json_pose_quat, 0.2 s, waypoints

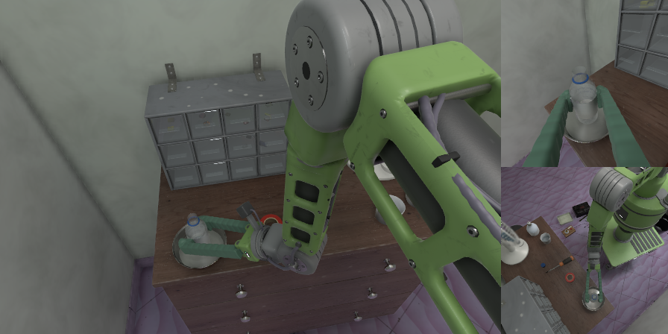R 589 434 82, 34 80 -50, 92 -39 -1, 53. Camera 193 227 742, 70 10 -71, 9 -99 -5
{"arm": {"position": [0.589, 0.434, 0.082], "rotation": [0.278, -0.723, -0.475, -0.418], "gripper": 0.053}}

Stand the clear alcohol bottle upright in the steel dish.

{"arm": {"position": [0.589, 0.433, 0.074], "rotation": [0.277, -0.724, -0.475, -0.417], "gripper": 0.050}}
